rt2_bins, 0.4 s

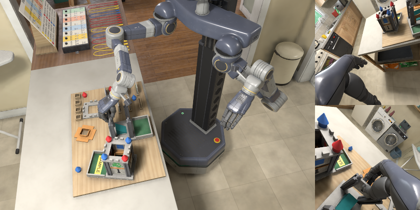R 633 -26 173, 2 1 -100, 94 -33 1, 1, tips 15 39 124, 21 56 125, 4 54 125, -13 52 122, -28 52 110. L 275 411 279, 0 0 -100, -100 0 0, 96, tips 15 12 123, 21 -106 124, 4 -106 125, -13 -107 122, -28 -104 102. Base. Camera 970 745 1219, -41 -49 -77, -74 67 -3

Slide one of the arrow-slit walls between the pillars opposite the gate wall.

0 128 128 87 129 128 125 255 128 128 128 128 128 128 128 128 128 128 128 128 128 128 128 128 128 128 128 128 128 0 128 128 128 128 128 128 128 128 128 128 128 128 128 128 128 128 128 128
